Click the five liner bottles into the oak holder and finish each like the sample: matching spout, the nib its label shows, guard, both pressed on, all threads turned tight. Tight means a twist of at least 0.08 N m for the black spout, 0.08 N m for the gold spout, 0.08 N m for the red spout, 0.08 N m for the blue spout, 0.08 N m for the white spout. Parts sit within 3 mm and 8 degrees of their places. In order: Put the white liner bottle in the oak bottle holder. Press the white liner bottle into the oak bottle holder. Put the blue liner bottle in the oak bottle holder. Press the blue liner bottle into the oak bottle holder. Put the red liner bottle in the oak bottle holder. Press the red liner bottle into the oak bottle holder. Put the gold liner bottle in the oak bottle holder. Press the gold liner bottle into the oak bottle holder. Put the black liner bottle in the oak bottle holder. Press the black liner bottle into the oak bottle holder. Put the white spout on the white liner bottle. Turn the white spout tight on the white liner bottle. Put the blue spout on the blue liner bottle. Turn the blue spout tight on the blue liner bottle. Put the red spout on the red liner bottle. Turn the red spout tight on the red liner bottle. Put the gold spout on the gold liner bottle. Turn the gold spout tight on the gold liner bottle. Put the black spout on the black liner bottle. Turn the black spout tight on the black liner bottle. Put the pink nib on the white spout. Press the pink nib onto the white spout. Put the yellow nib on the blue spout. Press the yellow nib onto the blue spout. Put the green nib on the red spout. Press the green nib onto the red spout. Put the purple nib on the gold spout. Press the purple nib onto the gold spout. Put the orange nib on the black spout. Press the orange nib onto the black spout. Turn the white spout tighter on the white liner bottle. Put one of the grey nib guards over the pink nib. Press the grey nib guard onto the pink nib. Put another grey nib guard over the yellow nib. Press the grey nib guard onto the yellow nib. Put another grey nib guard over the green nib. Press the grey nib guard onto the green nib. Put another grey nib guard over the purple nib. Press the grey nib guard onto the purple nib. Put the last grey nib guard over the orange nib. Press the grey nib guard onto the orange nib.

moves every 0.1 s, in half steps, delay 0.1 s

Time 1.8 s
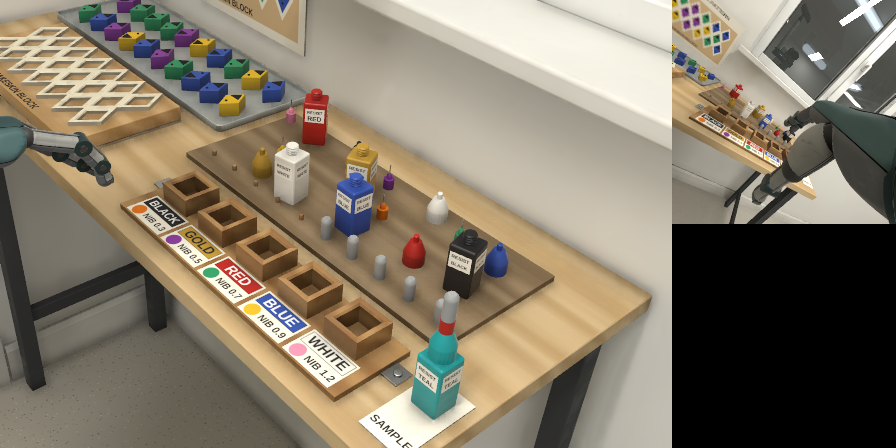C536 R439614409537588530575453546096t515488623i521606624m504606625e451518413

hold
Rm500498500
Ri498500500m500481499
Ri496500500m500456485
Ri495500500m501445462
Rm502459456
Ri498500500
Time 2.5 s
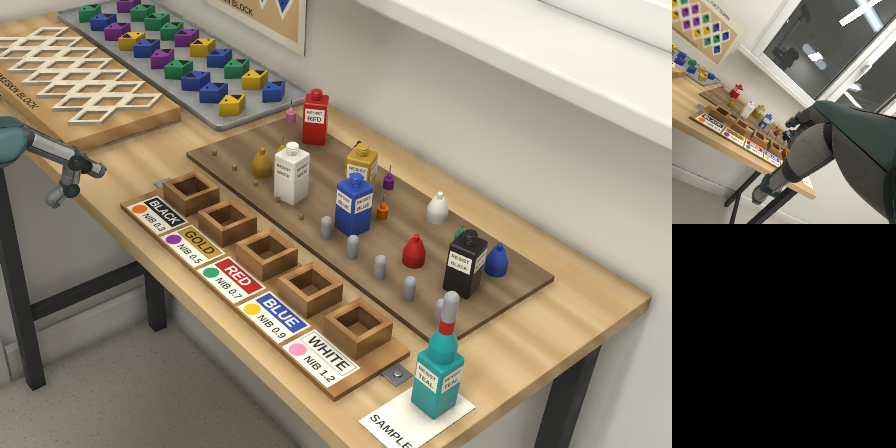C536 R439615409537588530575453546073t515488623i516605624m505548591e451518413

Rm501496487
Rm501499493
Rm500500495
hold
hold
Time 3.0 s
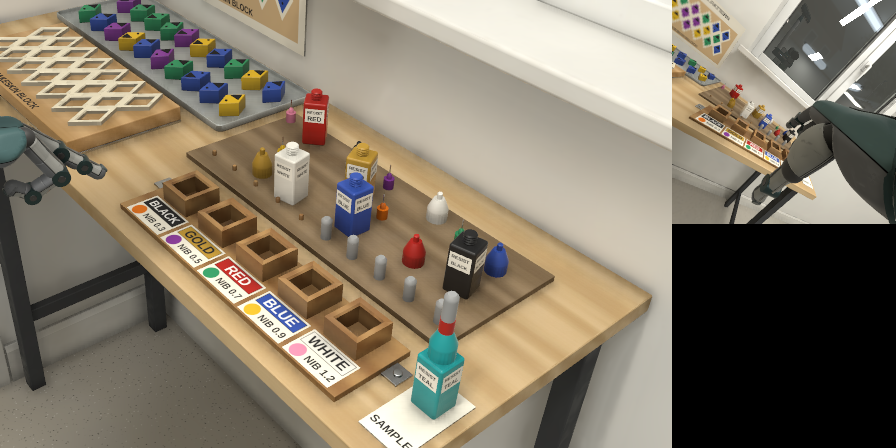C536 R439615409537588530575453546072t515488623i516605624m506544574e451518413

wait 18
R500502500
R500514500e500514500
R500530500e500530500
R500540500e500540500
R500540500e500540500
R500532500e500534500
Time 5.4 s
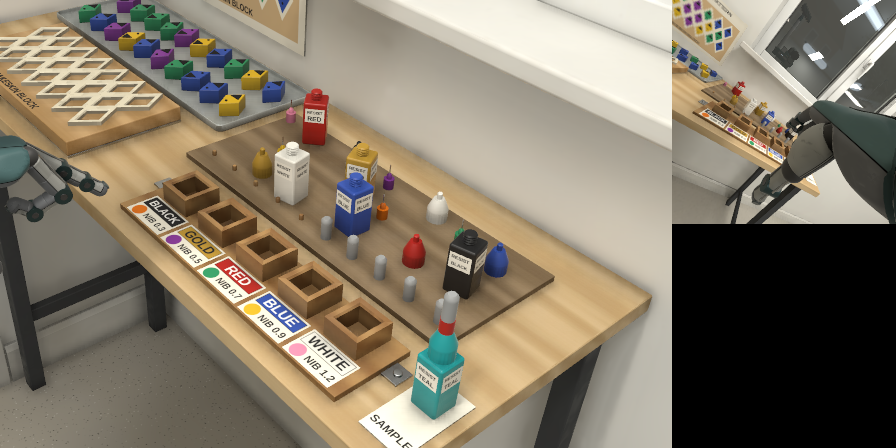C536 R439621409537588529575453546072t515488623i516605624m506544574e451526413

R500516500
hold
hold
hold
hold
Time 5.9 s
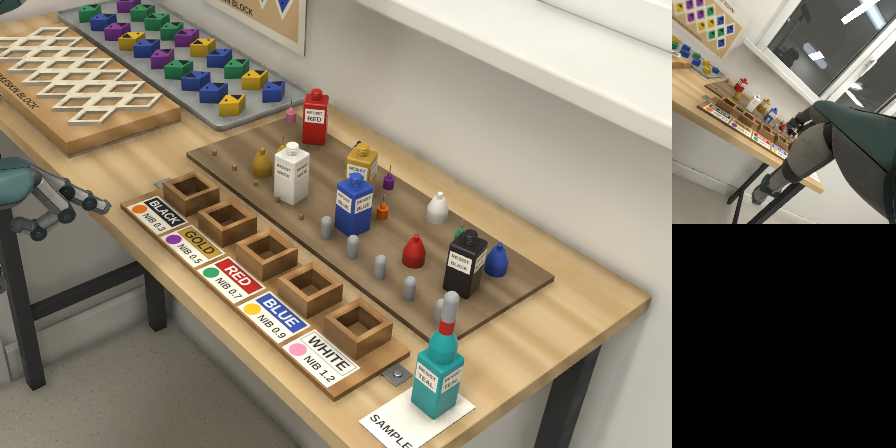C536 R439624409537588530575453546072t515488623i516605624m506544574e451528413

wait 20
R522506515497500504500t500505501i499495501
R547512534495500507500t500512501i499489501
R571510549490498511500t500513501i500487501
R586504560488498512500t500513500i500487500
R594490563488498514500t500512500i500487500
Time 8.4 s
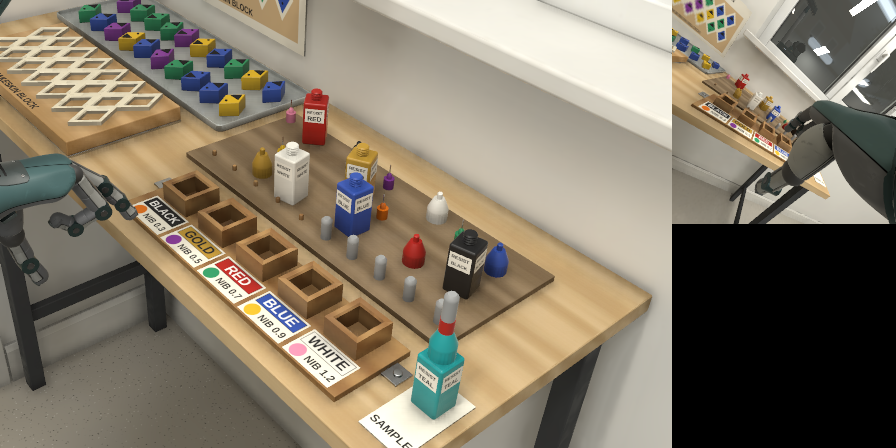C536 R450627417532591525578460549053t515500624i515593625m506544574e453513414

R593474565487498516500t500513500i500487500
R588456562487498516500t500513500i500489500
R582440557485498516500t500512499i501490499m500500499
R573426550485498516500t500502500i500496500m501500500
R564414544487498516500t500501500
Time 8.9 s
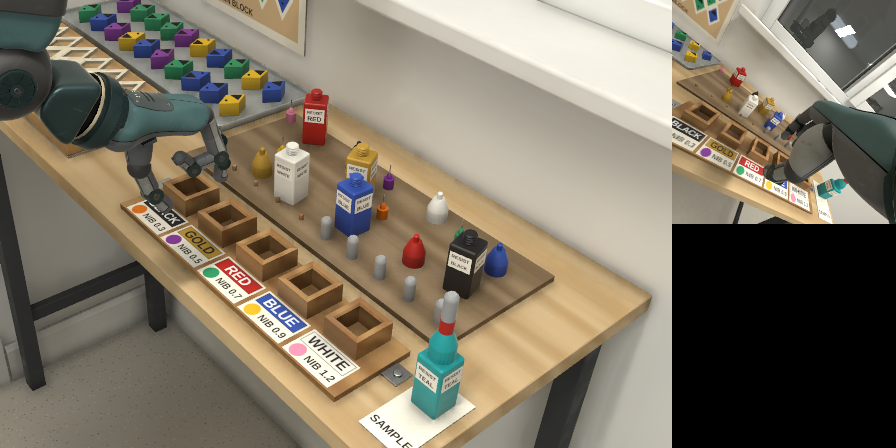C536 R474616433518597514581477554026t515518624i516575625m506544574e449481411

R551404538487498516500t501513498i501485498m500500499
R542396531487498516500t500501500i500501500m499500500
R529394521488498514500
R516400513490498513500m500500501
R507420505492498511500
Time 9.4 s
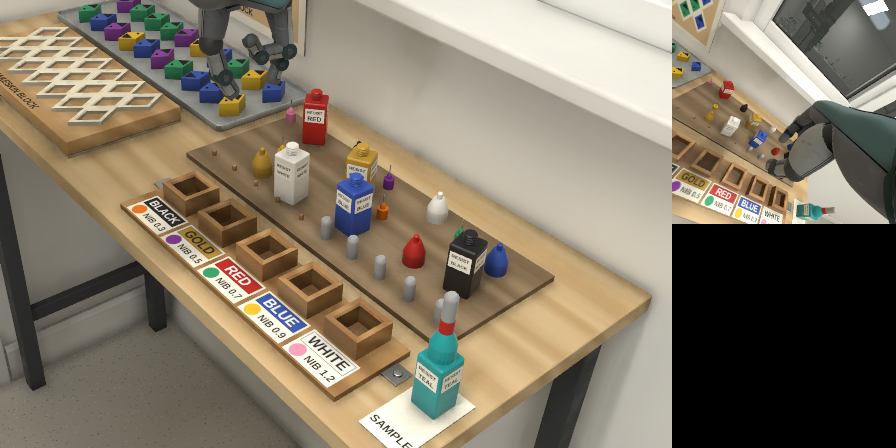C536 R485590441505600504582494557024t515520624i516574625m506544574e436454403

R502442502495500507500
R502468500497500504500
hold
hold
hold
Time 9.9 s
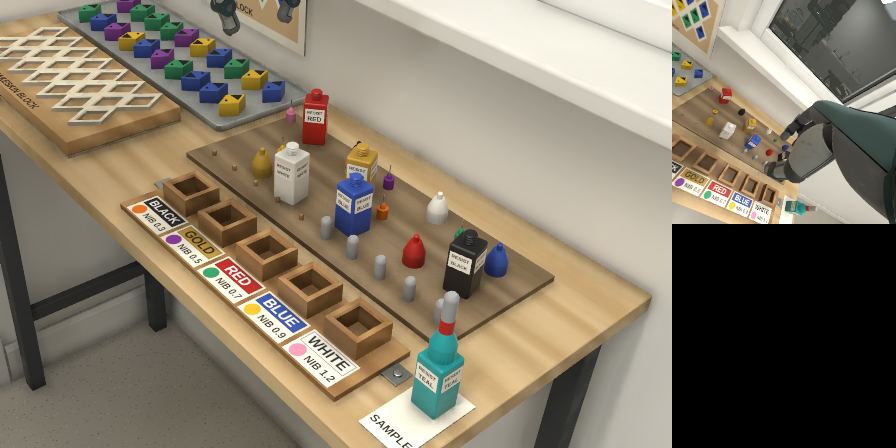C536 R485579441500600500582500557026t515519624i515576625m506544574e431448399

hold
hold
R500508500e498508500
R500520500e498520500
R500532500e498534500
R500542500e502542500
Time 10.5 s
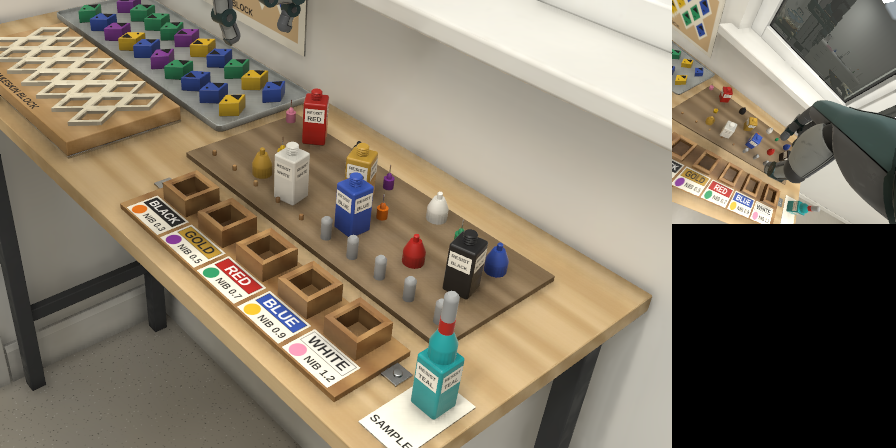C536 R485583441500600500582500557026t515519624i515576625m506544574e431452399

R500554500e505550505
R500550500e504548503
R500546500e502544500
R500542500e500542500
R500540500e500542500
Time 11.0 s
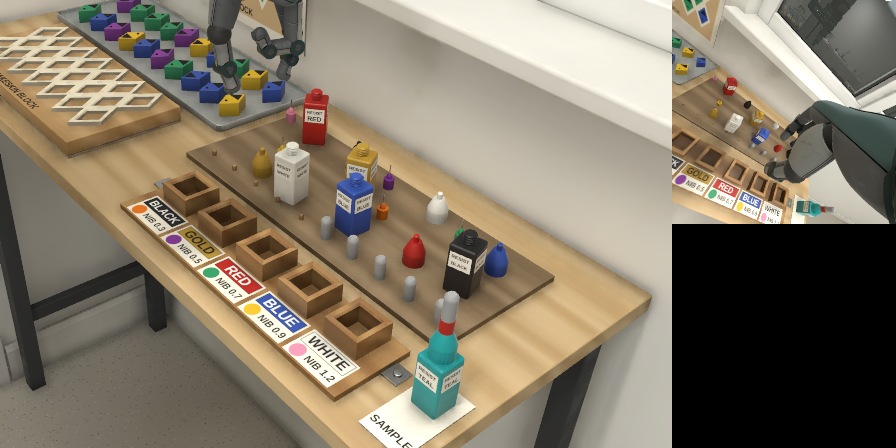C536 R485596441500600500582500557026t515519624i515576625m506544574e432464400

R500540500e498540500
R500542500e500542500
R500542500e500542500
R500540500e498540500
R500540500e498542500
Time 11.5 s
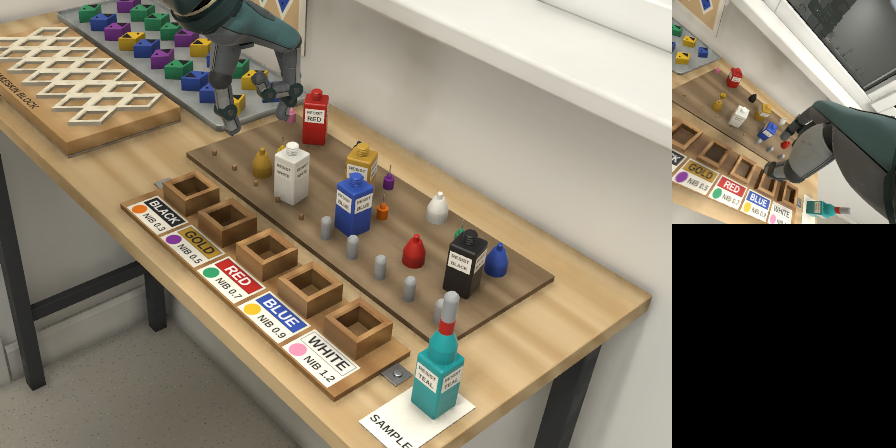C536 R485609441500600500582500557026t515519624i515576625m506544574e432476400

R500538500e496540497
R500528500e493532495
R500514500e495516495
hold
hold
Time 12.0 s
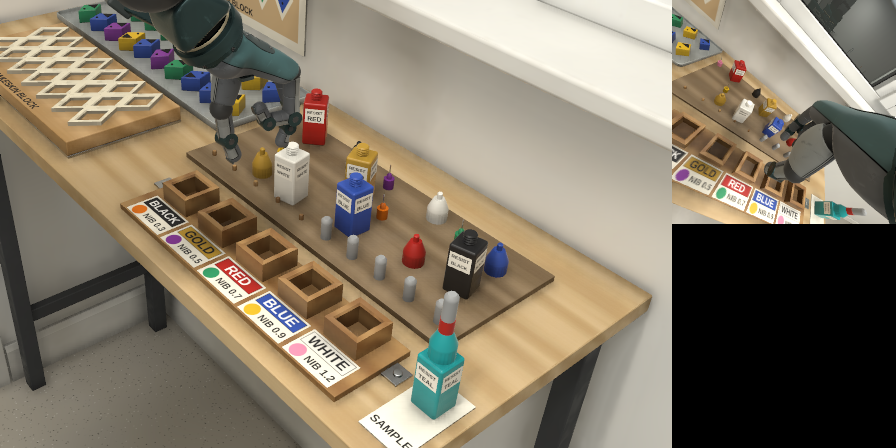C536 R485613442500600500582500557026t515519624i515576625m506544574e431482399

hold
hold
R504510525496492497500
R512520554494482497500
R518530584493476495500
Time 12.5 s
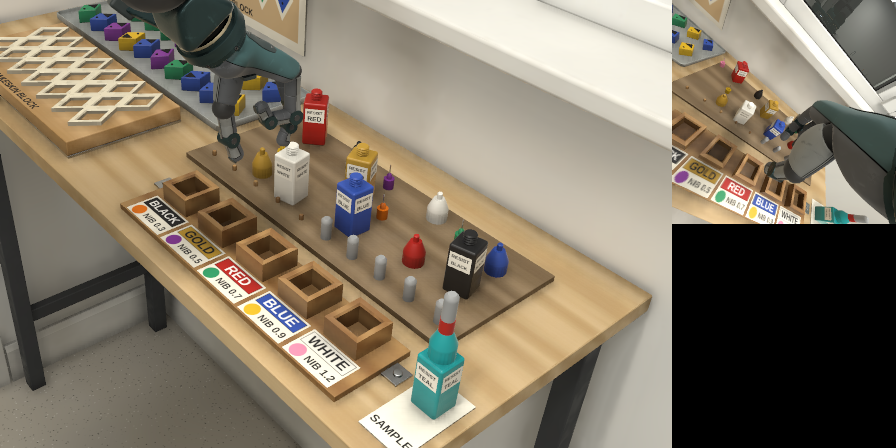C536 R486616447501600498578500562026t515519624i515576625m506544574e432485403

R521534598493472493500
R521538602493470491500
R518538596493472491500
R513536575495480493500
R510530552497486495500
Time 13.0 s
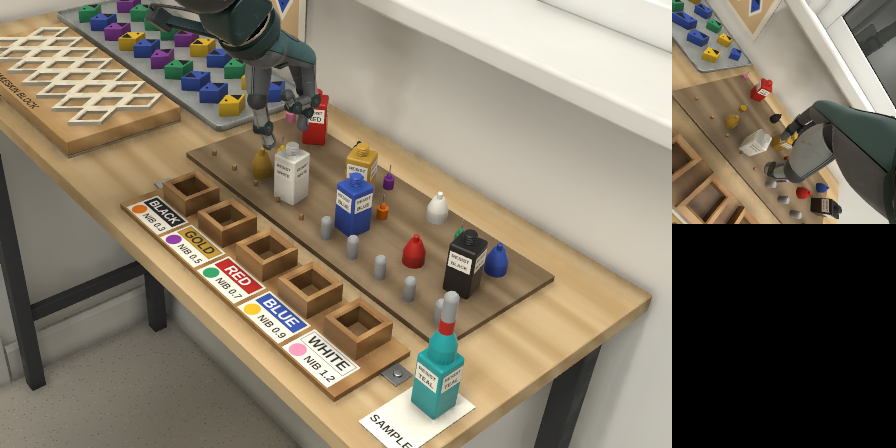C536 R492625471509599492561501579026t515519624i515576625m506544574e436500415

R504516529
hold
R498500500502500498500
hold
hold
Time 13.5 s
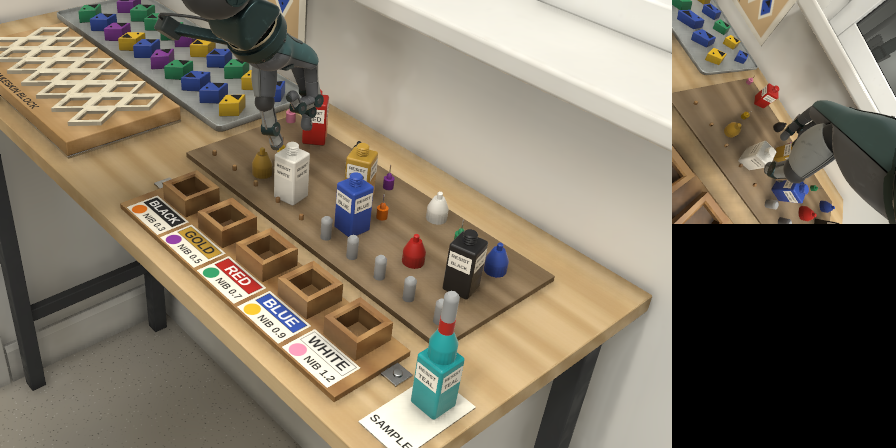C536 R493627474511599492559500581026t515519624i515576625m506544574e436503417

R502520500
R502538500498498500500
R502542500
R500534500t500506500i500496500
R500522500
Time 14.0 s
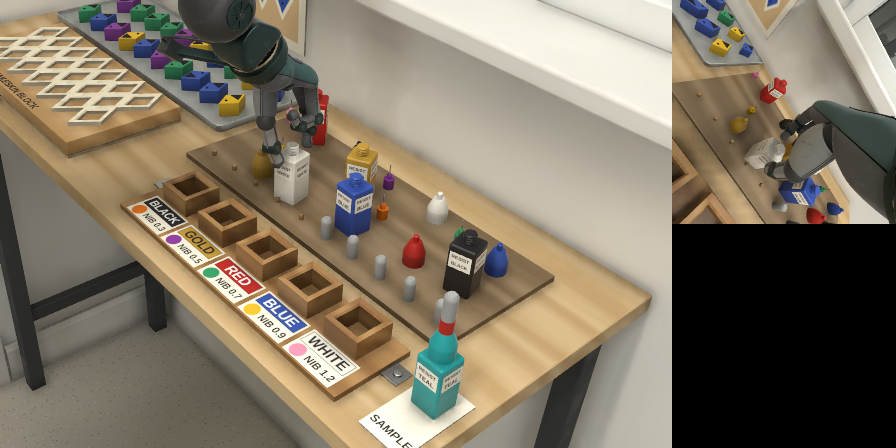C536 R493635474511599491558501581025t515519624i515575625m506544574e439509420

R500510500i500496500
Rt500504500i500496500
Rt500503500i500496500
Rt500504500i500496500
Rt500500499i499500500
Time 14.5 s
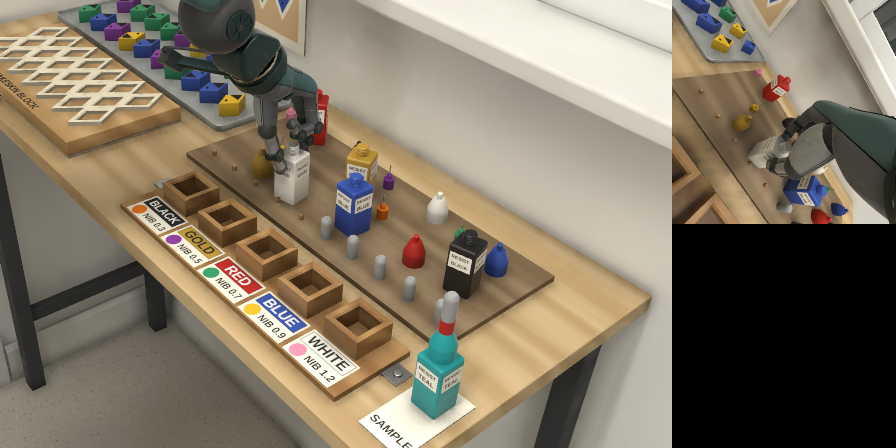C536 R493636474511599492558500581016t515525624i515570625m506544574e439510420

R500500500500498498500t500502500i500499500m500500498
R498502500495488491500i500497500m500500497
R496504499492478485500t500503500
R494504501489468478500m500500498
R494500499486466476500t500503499
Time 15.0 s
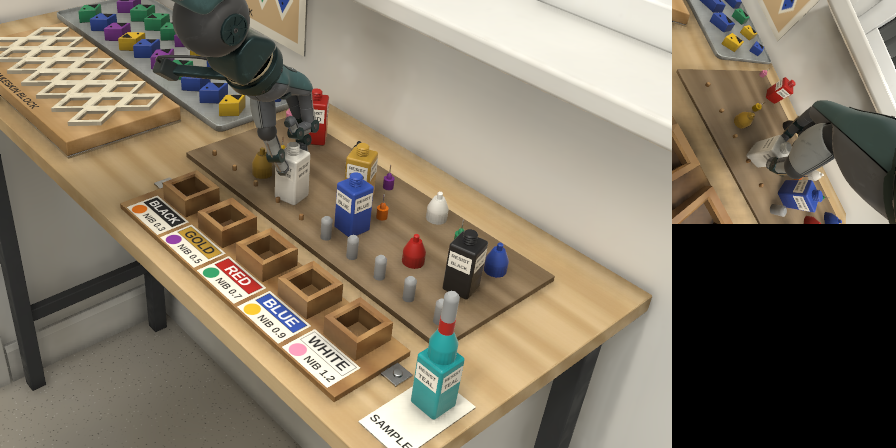C536 R493637474523597489546499589016t515526624i515570626m506544571e438510421

R499480496490478484500m500500499
R504458486497494493500
R512450463500506500500
R517458440500512502500
R527474415502518502500
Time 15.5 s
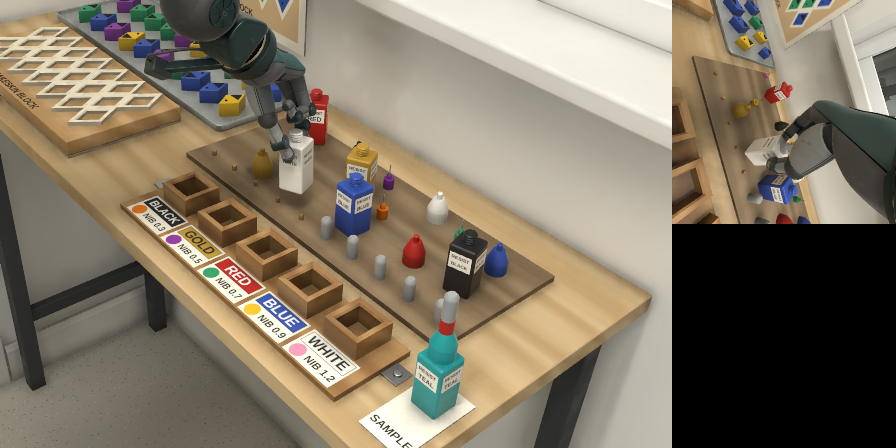C536 R495628467530594487541500591016t515526624i515570626m506544571e437501416

R534486394502522502500
R538494382502526502500
R541496381502526502500
R541498381500526502500
R541498381500528502500
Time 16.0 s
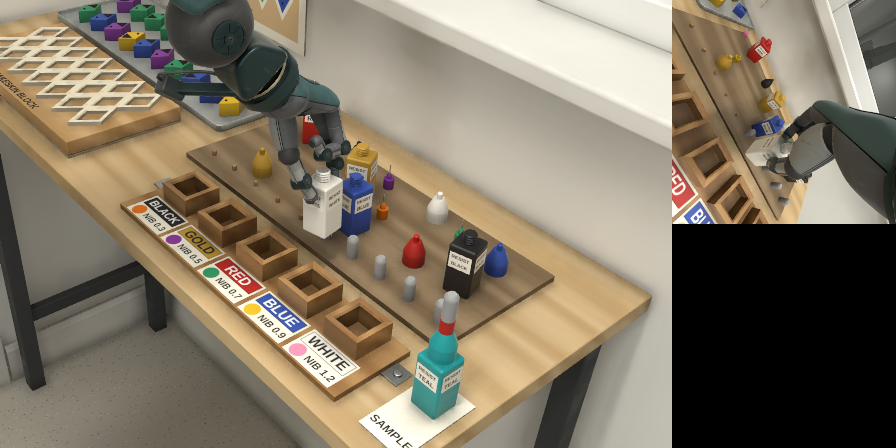C536 R504626437525595482560500580016t515526624i515570626m506544571e443496402

R538500384502528502500
R535502392502526502500
R527506415500520502500
R521510441500514500500
R511508465
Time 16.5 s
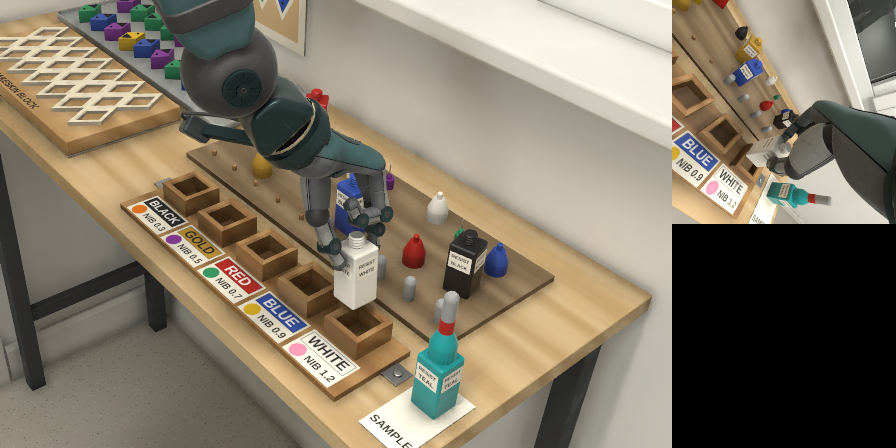C536 R511627413519596479575500566016t515526624i515570626m506544571e448495390

hold
hold
hold
R498508502497494495500
R495516505495490493500
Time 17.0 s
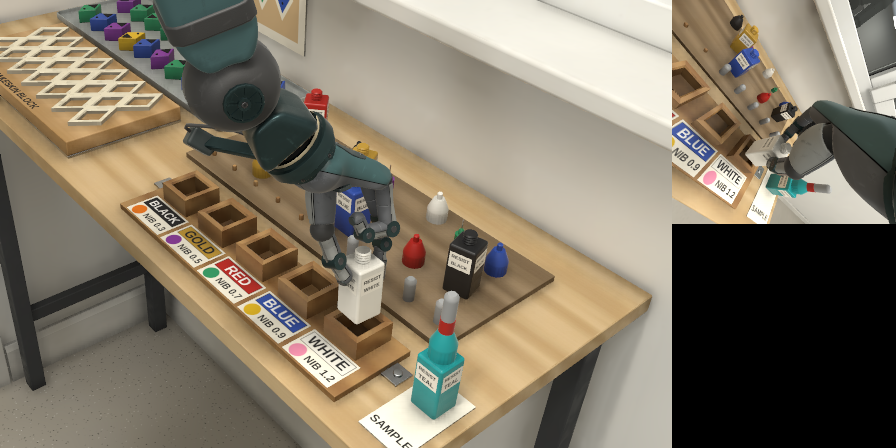C536 R512628412521595478575499566016t515526624i515570626m506544571e449496390

R495518505497492495500
R498516502
R502518498
R505520497
R505518497500500500500
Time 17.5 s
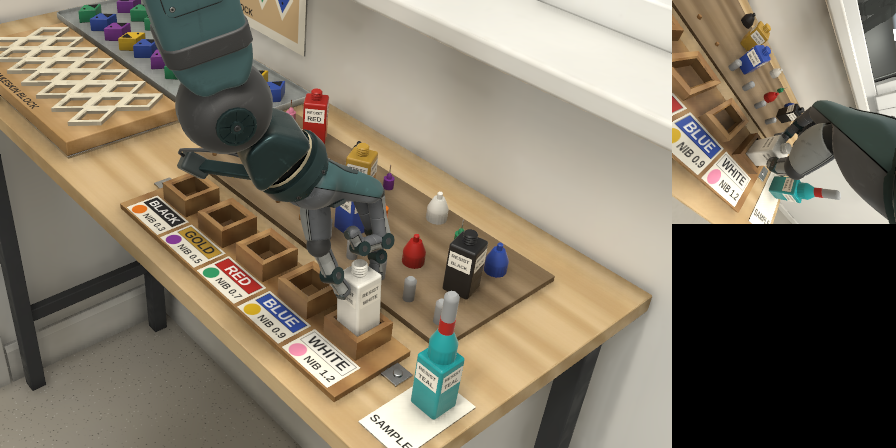C536 R512633412523594477573499569016t515526624i515570626m506544571e451500391

R503516496t499502500
R501512496t500501500i500499500
R500506498t500499500i500501500
Rt500497500i500503500
Rt500495500i500505500
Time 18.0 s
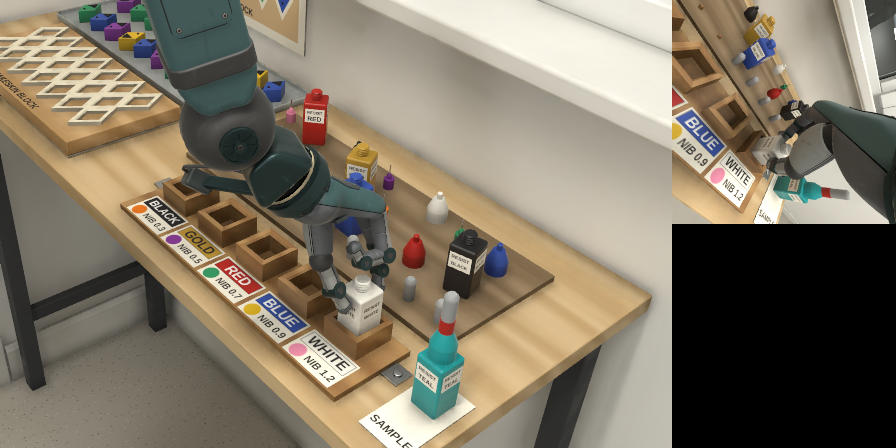C536 R512636411523594477573499569018t515524624i515571626m506544571e453503391

Rt500494500i500505500m500500502
R500500500
Rm500500503
R502496500502502500500i500500499
R508480501509512505500
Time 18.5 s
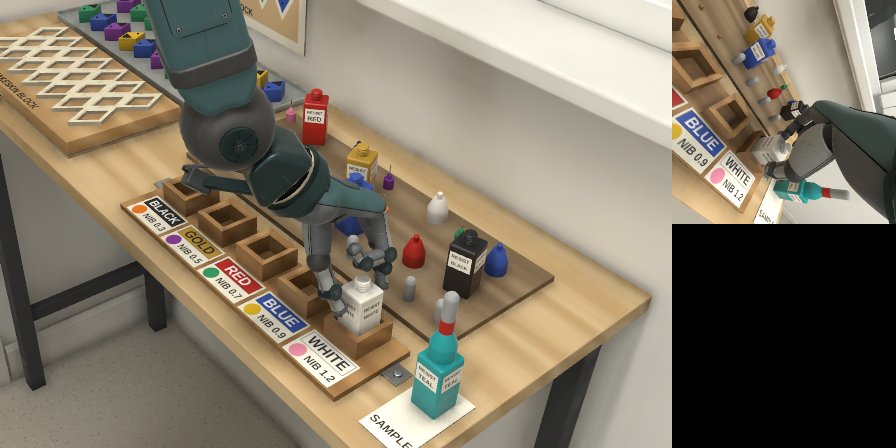C536 R512636412523594477573499568026t515519624i515576626m506544573e453502391

R518464503516524513500
R530460505526540518500
R536468505533550523500
R532484505529546521500
R522500501520534515500
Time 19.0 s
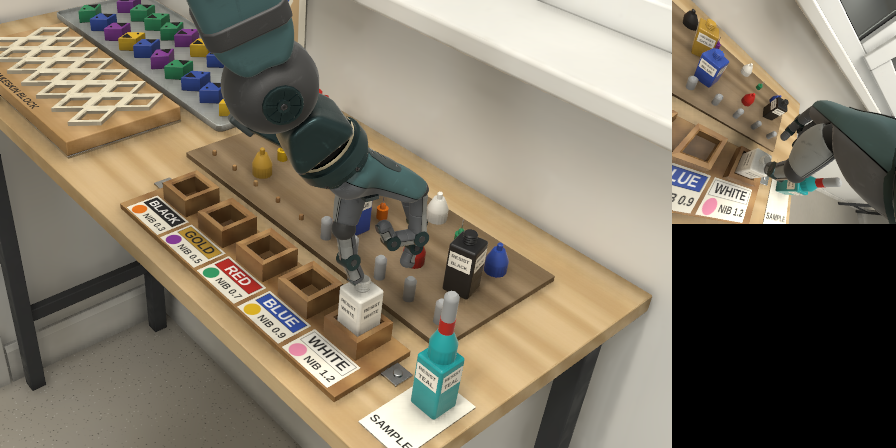C536 R518628413502600495592500538026t515519624i515576625m506544574e451498388

R510514500511518508500
R502524498504506503500
R498532500
R496542497500500500500
R496542497
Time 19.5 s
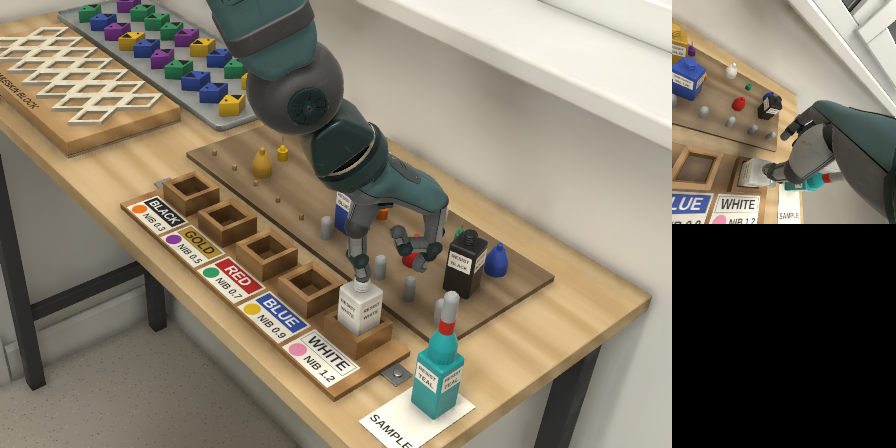C536 R520630414498600500595502530028t514517624i515576625m506544574e453501388

Rt501502501
hold
Rt502502502
R494536497t502503502
R494516497
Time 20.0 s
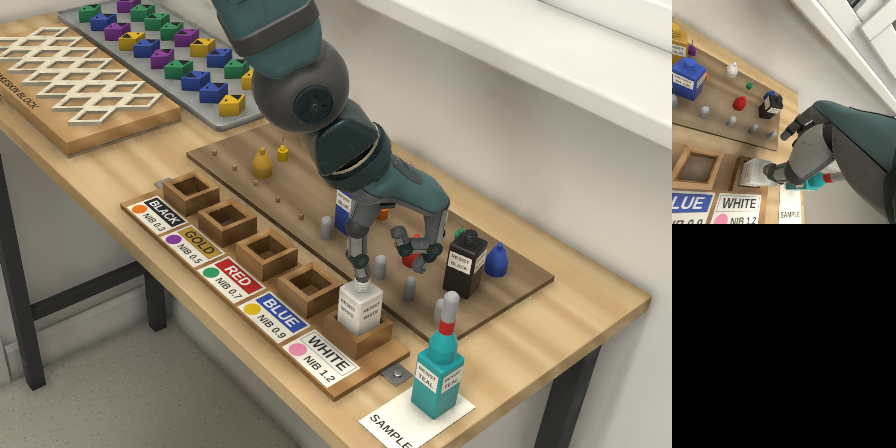C536 R520630414496600499595504530027t514518624i515576625m506544574e453501388

R496496497
R497484508501496494500t503501501
R495476521499492494500t502500500
R492480541499488494500t500499499
R491492561499484496500
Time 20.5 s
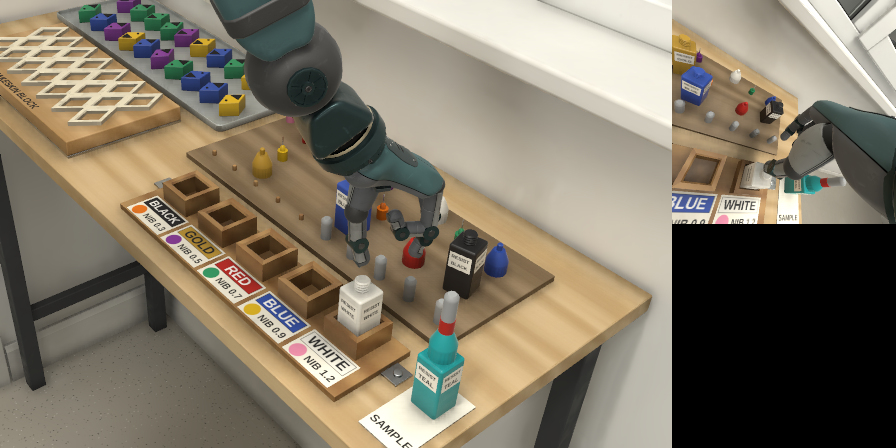C536 R518626418498600499594502535025t516520625i515576625m506544574e450498390

R489498585498480498500
R484500603496474497500t499499500
R481500612497472495500
R479500612497474495500
R481500600498478498500
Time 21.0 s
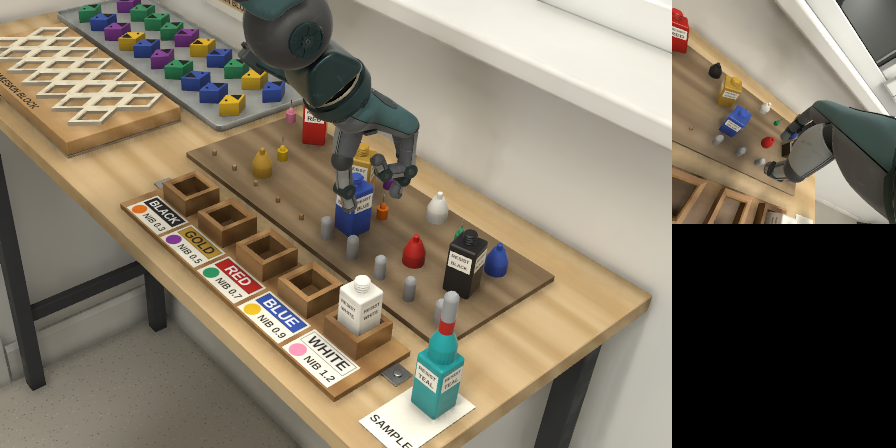C536 R515625444502600496584501555026t515518625i515576625m506544574e447501402

R485502585498482498500
R489508561498486498500
R492514539500492498500
R495510519
hold
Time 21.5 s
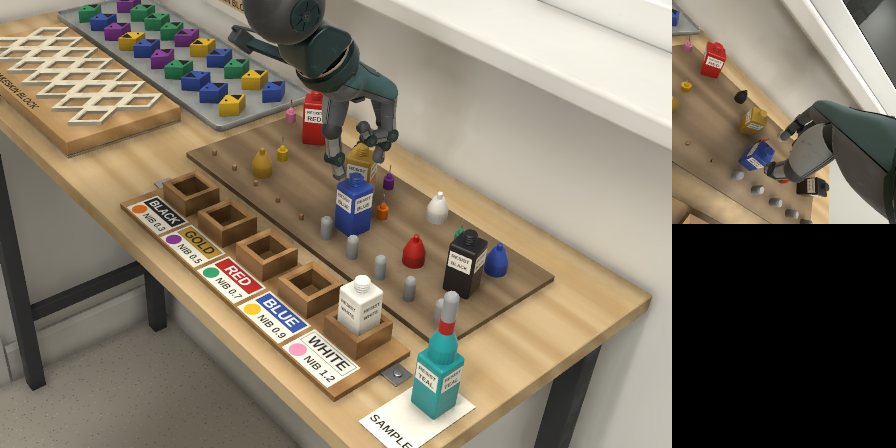C536 R512628459504600495577500564026t515518625i515576625m506544574e445506409

R498500500500500500500
R500500500
R500504500
R500518500
R500534500
R500540500
